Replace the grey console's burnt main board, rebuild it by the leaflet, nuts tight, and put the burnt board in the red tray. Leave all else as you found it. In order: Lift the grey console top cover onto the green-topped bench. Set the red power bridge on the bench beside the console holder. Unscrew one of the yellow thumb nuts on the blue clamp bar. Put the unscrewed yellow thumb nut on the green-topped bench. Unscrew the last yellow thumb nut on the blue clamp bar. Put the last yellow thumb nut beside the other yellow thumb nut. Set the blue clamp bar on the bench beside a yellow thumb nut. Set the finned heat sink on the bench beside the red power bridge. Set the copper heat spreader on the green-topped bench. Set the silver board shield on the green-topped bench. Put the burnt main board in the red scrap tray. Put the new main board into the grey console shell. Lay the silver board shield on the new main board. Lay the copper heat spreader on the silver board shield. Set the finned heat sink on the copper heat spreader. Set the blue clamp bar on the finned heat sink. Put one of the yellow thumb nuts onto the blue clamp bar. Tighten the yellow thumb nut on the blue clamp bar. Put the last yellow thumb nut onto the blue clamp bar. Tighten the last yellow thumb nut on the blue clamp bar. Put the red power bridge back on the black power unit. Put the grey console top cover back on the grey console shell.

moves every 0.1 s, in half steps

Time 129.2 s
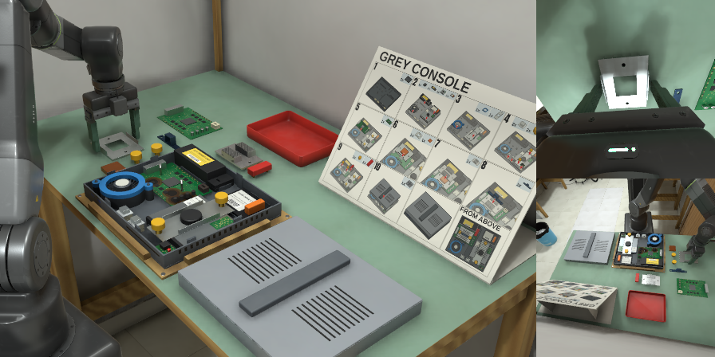C531 R414683593500600499578500563089e397571520

R500476498
R500456498
R502440498
R503432493500500500468
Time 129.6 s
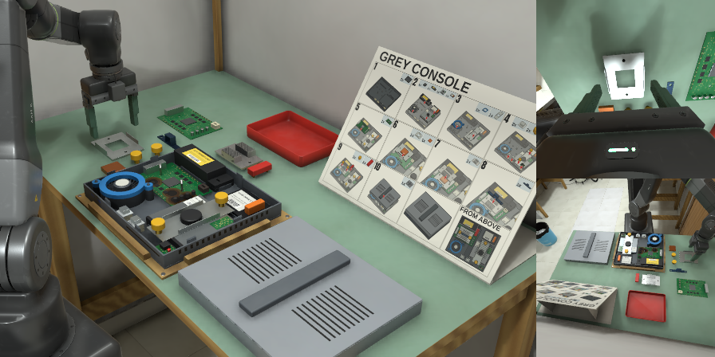C531 R414673593500600500578500563089e397569515

R508436487
R520450473
R538472454
R549488436
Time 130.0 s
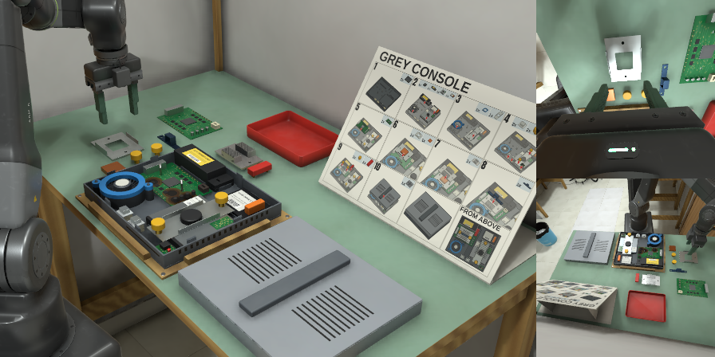C531 R420664585500600500578500563057e398565507

R558496427
R559498424
R559500424
R556502427
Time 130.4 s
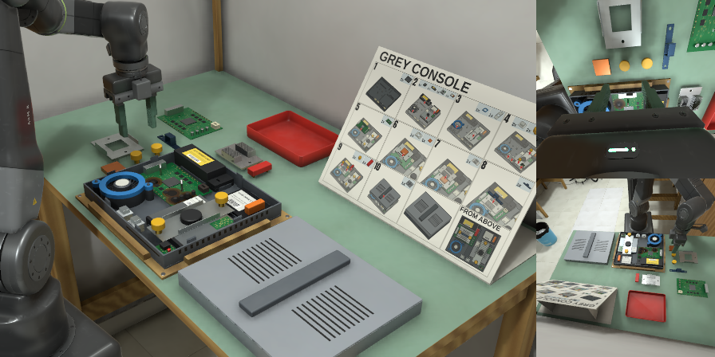C531 R434664569500600500578500563057e401561496

R549506436
R539514450
R524530470
R512536486
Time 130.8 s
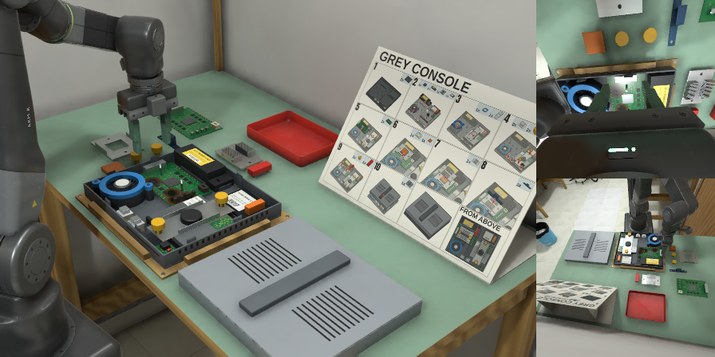C531 R441669560500600500578500563057e403560491

R505530493500500500500
R502518498
hold
hold
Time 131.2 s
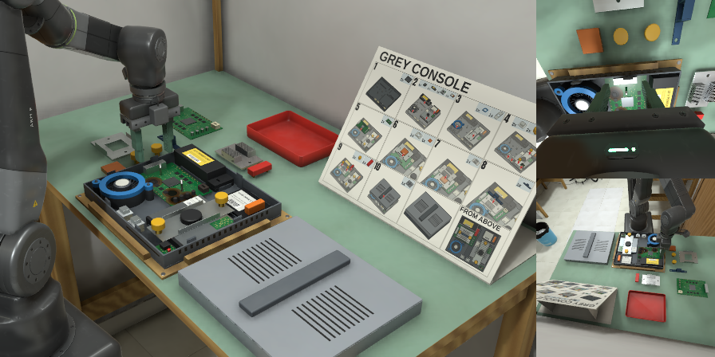C531 R441673560500600500578500563057e404561494

hold
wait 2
R500514498
R500526498
R500532500
